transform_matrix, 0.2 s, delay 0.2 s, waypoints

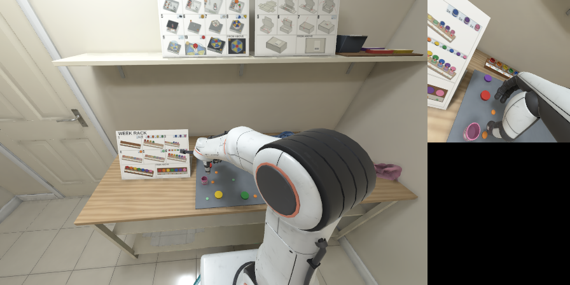R 589 118 107, 2 0 -100, 94 -33 2, 62, tips 21 25 177, 33 108 178, 9 108 178, -14 57 94, -31 55 85. Base. Camera 27 149 736, 77 -7 -63, -9 -100 0
matrix: 0.332 0.943 0.024 0.589 0.943 -0.332 -0.005 0.118 0.003 0.024 -1.000 0.107; gripper: 0.062; thumb: 0.021 0.025 0.177; index: 0.033 0.108 0.178; middle: 0.009 0.108 0.178; ring: -0.014 0.057 0.094; little: -0.031 0.055 0.085
base: 0.000 0.000 0.000

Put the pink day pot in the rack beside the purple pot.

matrix: 0.345 0.938 -0.002 0.543 0.938 -0.345 -0.002 0.157 -0.003 -0.001 -1.000 0.093; thumb: 0.022 0.024 0.177; ring: -0.014 0.057 0.093; little: -0.030 0.055 0.085
base: 0.000 0.000 -0.001
